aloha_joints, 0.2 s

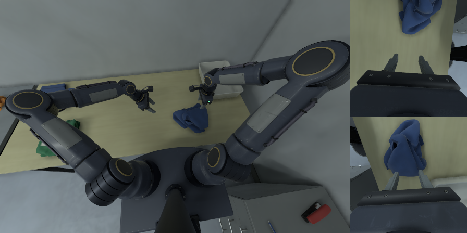R joints 22 28 25 113 -42 45 -61, 430 -228 205, 6 5 -100, 100 1 6, 54. L joints 33 56 52 104 -52 47 -45, 462 75 173, 0 -44 -90, -100 0 0, 56. Torso joints 580. Base. Head -8 62. Camera 37 -9 814, 47 -7 -88, -14 -99 0
[0.569, 0.976, 0.914, 1.815, -0.908, 0.822, -0.793, 0.51, 0.390, 0.495, 0.429, 1.966, -0.727, 0.792, -1.071, 0.49, 0.580, 0.000, 0.000, 0.000, -0.139, 1.080]

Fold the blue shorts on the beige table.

[0.426, 1.009, 0.860, 1.819, -0.961, 0.765, -0.647, 0.51, 0.447, 0.483, 0.430, 1.946, -0.693, 0.832, -1.151, 0.49, 0.579, 0.000, 0.000, 0.000, -0.139, 1.080]
